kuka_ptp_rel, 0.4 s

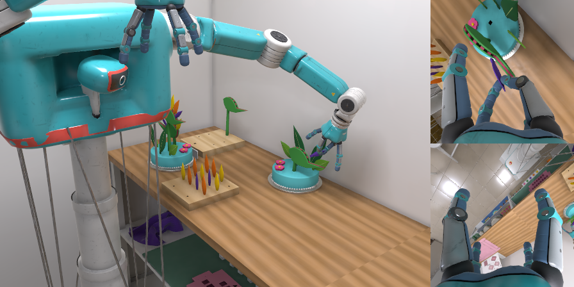R joints 105 18 -50 69 97 -115 -12, 419 21 604, 0 0 -100, 0 100 0, 126, tips 0 -73 123, 72 0 123, 0 72 123, -72 0 123. L joints 8 79 -35 61 -94 85 68, 203 706 176, -42 -2 -91, 2 100 -3, 0, tips 0 5 122, 76 0 122, 0 -6 123, -76 0 122. Torso joints 678. Base. Camera 1100 -335 738, -77 52 -37, 57 82 -1

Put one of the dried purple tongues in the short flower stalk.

R: PTP_REL {A1 0.03, A2 -0.07, A3 -0.04, A4 -0.19, A5 -0.05, A6 0.02, A7 -0.13}
L: PTP_REL {A1 1.95, A2 -2.46, A3 -0.73, A4 -4.52, A5 -0.76, A6 0.32, A7 -0.35}
